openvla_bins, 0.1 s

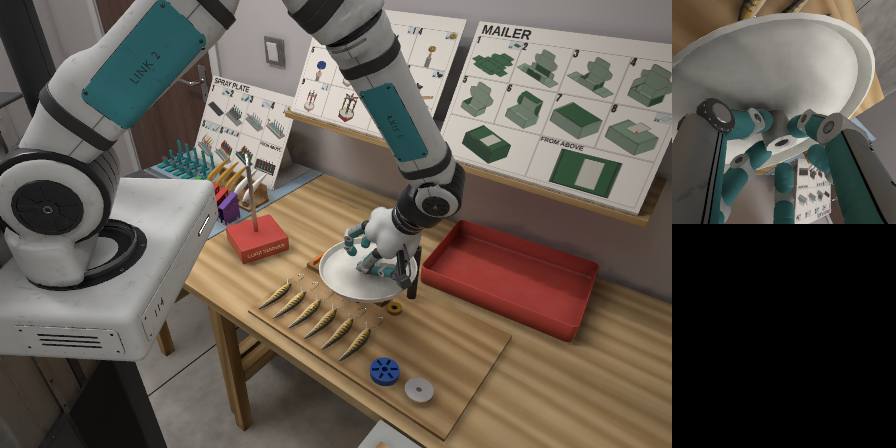R 62 64 891, -37 47 80, -58 -79 19, 44, tips 0 -30 146, 19 -7 148, 17 24 147, -18 24 147, -19 -5 148. Base. Camera 1561, -1 -83 -56

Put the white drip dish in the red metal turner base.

115 111 133 128 122 125 70 128 128 128 128 128 128 128 128 128 128 128 128 128 128 128 128 128 128
